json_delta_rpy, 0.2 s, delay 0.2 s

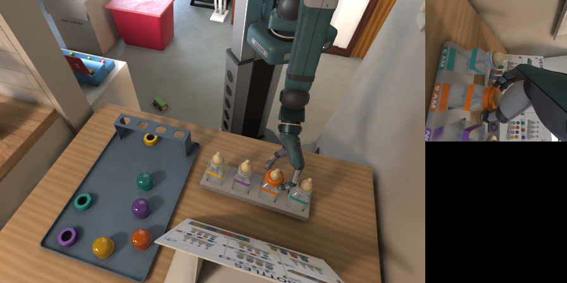R 510 -299 132, 3 -53 -85, 100 5 1, 56, tips 15 11 125, 21 82 126, 4 82 126. Base. Camera 773 -640 812, -54 26 -80, 42 91 2

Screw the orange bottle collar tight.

{"arm": {"position": {"x": -0.4, "y": -1.6, "z": -0.6}, "rotation": {"roll": 10.4, "pitch": 0.9, "yaw": -9.1}, "grip": 0.36, "thumb": {"thumb_x": -0.2, "thumb_y": 6.3, "thumb_z": -1.0}, "index": {"index_x": 0.0, "index_y": -4.7, "index_z": -1.0}, "middle": {"middle_x": 0.0, "middle_y": -2.3, "middle_z": -1.0}}}
